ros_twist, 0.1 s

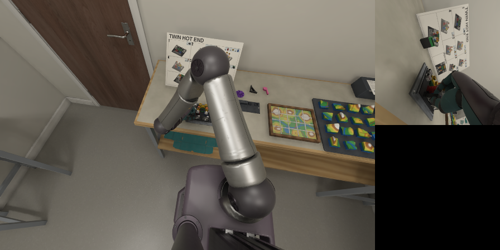R 450 194 56, 18 -63 -76, 97 -1 24, 0, tips 16 38 124, 16 58 125, 6 45 63, -10 43 56, -22 42 51. Base. Camera 6 165 791, 46 6 -88, 14 -99 0

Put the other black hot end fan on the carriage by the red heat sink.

twist: {linear: {x: 0.007, y: 0.003, z: -0.003}, angular: {x: 0.03, y: 0.36, z: 0.00}}
gripper: {position: 0.000}
thumb: {thumb_x: 0.000, thumb_y: 0.000, thumb_z: 0.000}
index: {index_x: 0.000, index_y: 0.000, index_z: 0.000}
middle: {middle_x: 0.000, middle_y: 0.000, middle_z: 0.000}
ring: {ring_x: 0.000, ring_y: 0.000, ring_z: 0.000}
little: {little_x: 0.000, little_y: 0.000, little_z: 0.000}
cmd_vel: {linear: {x: 0.000, y: 0.000}, angular: {z: 0.00}}
